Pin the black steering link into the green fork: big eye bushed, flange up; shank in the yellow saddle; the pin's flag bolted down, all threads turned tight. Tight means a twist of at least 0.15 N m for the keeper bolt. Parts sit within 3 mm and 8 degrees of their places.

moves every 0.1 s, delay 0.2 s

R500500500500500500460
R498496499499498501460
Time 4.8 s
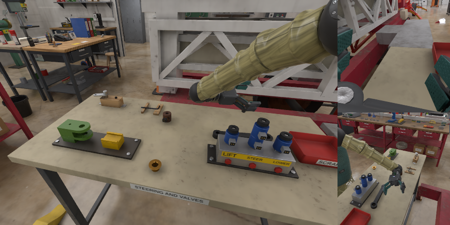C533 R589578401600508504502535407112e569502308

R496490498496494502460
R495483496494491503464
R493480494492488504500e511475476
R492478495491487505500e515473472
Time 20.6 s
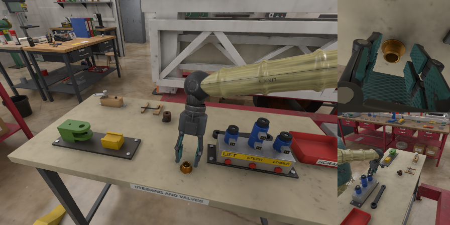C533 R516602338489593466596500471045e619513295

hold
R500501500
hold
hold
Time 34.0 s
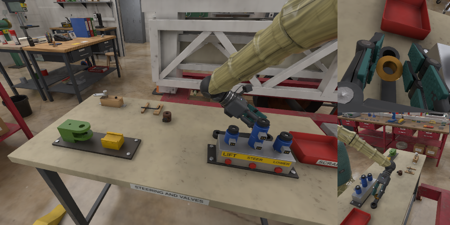C533 R587592372582552475471499404040e568488295

R499500500
hold
hold
R509502497
R518504494
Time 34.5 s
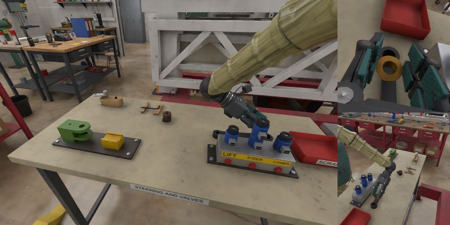C533 R587592372582551475471500404040e567488295

R523505493
R521504494
R515505496
R509507497
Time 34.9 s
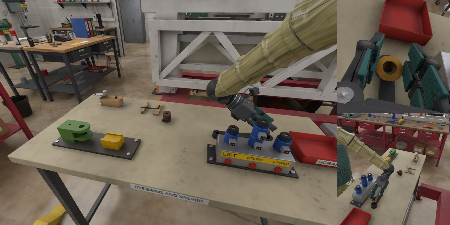C533 R595594370582551475471500404040e571488294

R504507499
R501505500
R499505500
R500505500
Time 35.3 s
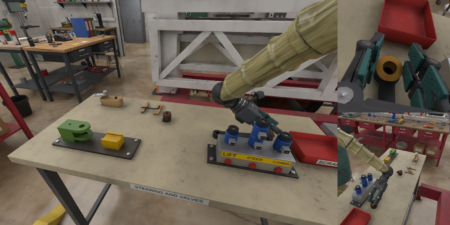C533 R598597369582551475471500404040e573488294

R500505500
R500505500
hold
hold
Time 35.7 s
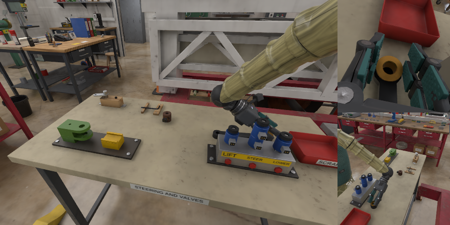C533 R598599369582551475471500404040e573489296

R500501500500500500512
hold
hold
hold
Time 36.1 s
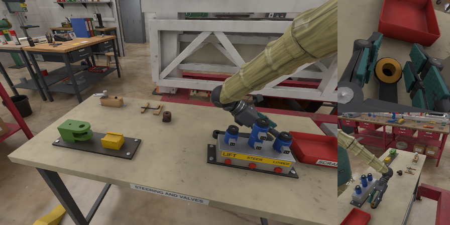C533 R598600369582551475471500404051e573490296

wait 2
R498491500501499504500
R495484500502497508497
R492484500504496512497
R488490501504495515500
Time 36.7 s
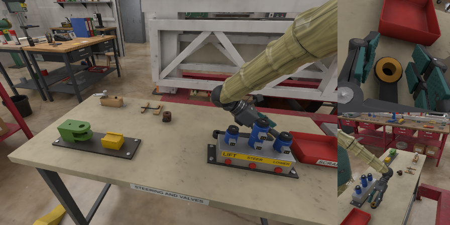C533 R598599369581553476472499404052e574489294

R485493503504494517500
R484494502504494517500
R483495502503494517500
R483497502502494516500
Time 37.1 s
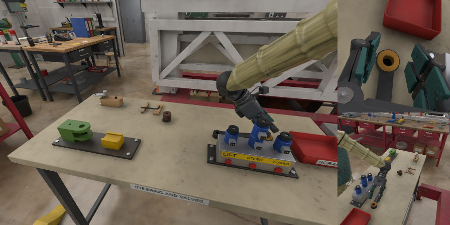C533 R593593369570570485479500402049e585483285

R487498502502496513500
R492498501502497509500
R496499500501499505500
hold
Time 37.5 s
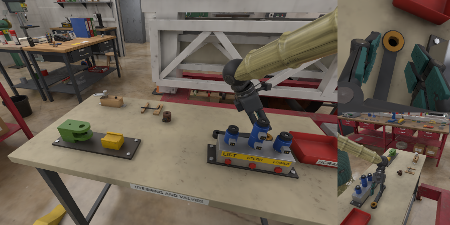C533 R586592370554584493487500401049e596483279

hold
hold
R495504501
R490508502500499500500
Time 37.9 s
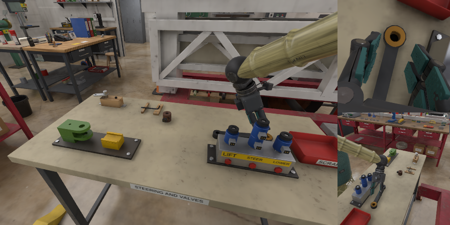C533 R586591370550586494488500401049e599483277

R485513502
R483514502
R487515501
R493514501
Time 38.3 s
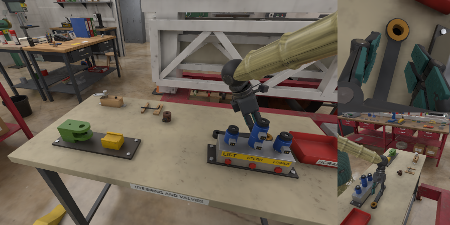C533 R582595371550586494489500401049e597484280

R498513500
R499511500
R499506500
hold
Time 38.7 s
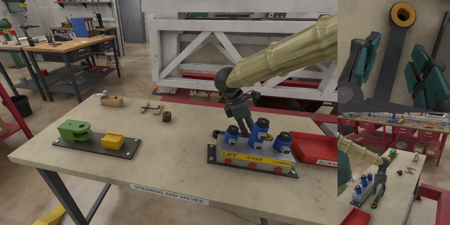C533 R578601371550586494489500401049e594486284

hold
hold
R500500500
R500500500499500500460
R500500500499500500460
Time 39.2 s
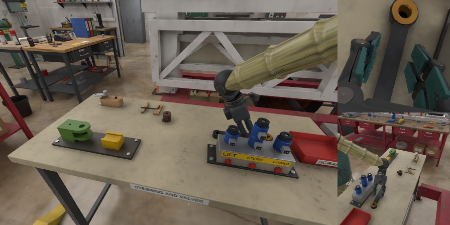C533 R578602371550586494489500401049e594486285

R500500500500500500460
R500500500500500500467
hold
hold
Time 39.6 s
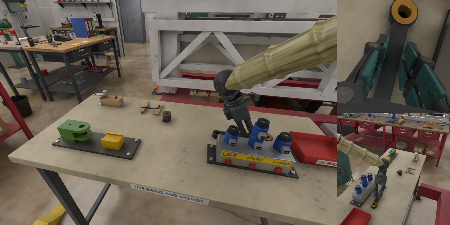C533 R578603371550586494489499401026e595487285

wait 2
R496489501500494500500
R491479502501488500500
R484475502501485500500
R477477501500483500500
R474482504500481500500
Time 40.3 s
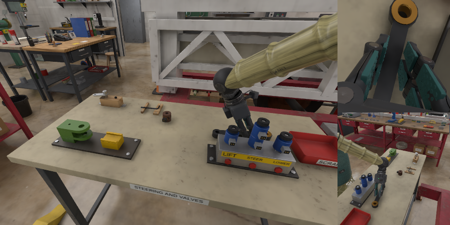C533 R577599372551586498498500400025e595485282

R474486504500481500500
R474488503500482501500
R473489503500481501500
R473490502500481500500
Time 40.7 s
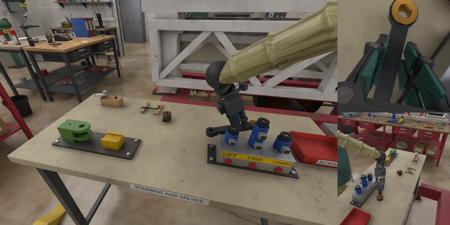C533 R567592373549586512525500403025e594481278

R472490503500481500500
R472490503500481501500
R472492503500482501500
R472492503500482500500
